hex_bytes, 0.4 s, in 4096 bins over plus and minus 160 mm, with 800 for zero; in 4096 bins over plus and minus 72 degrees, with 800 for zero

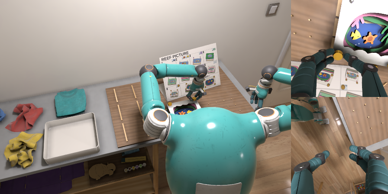R 576 987 901, -1 100 -1, 14 1 99, 49, tips 0 -34 145, 12 32 146, -12 32 146. L 267 1069 1056, -4 99 11, -91 1 -41, 23, tips 0 19 146, 12 -21 147, -12 -21 147. Base. Camera 1174, -3 71 71, 100 4 0

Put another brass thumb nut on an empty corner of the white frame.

8008008008008008009CE8008008008008008008008008007BE9CB61280380D6A8C6A80081980080080080080080F800800800800
